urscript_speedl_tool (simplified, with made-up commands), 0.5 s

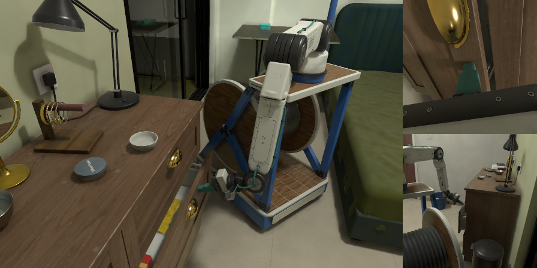R -5 731 806, -87 42 25, -41 -91 12, 0. Camera 912, 0 52 86, 100 0 0

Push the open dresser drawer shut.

speedl(in_tool([0.001, 0.034, 0.073, 0.00, 0.00, 0.00]), a=5)
rq_move(255)
